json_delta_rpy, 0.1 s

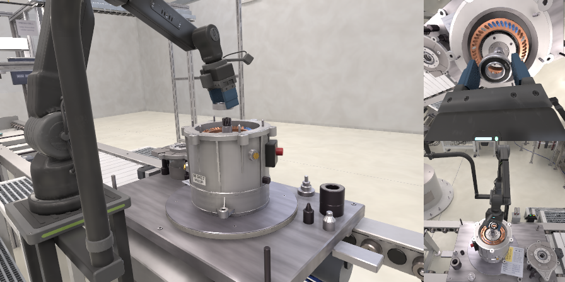R 442 -45 295, 25 -7 -97, -28 -96 0, 61. Camera -174 -612 376, 68 70 -23, 70 -71 -6

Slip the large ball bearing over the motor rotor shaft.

{"arm": {"position": {"x": -0.3, "y": -0.9, "z": -5.1}, "grip": 0.54}}
